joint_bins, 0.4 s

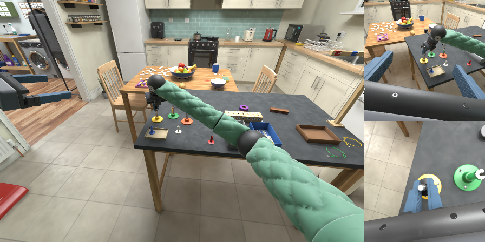R joints 67 8 -60 79 -139 85 39, 954 143 102, 49 16 -86, 31 -95 0, 11. L joints 24 40 24 143 -109 84 -1, 572 363 382, 84 -49 -24, -53 -82 -21, 110. Torso joints 576. Camera 150 2 552, 82 -2 -57, -2 -100 0

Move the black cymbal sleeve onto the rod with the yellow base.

127 128 127 128 128 126 128 17 128 128 128 128 128 128 128 255 128
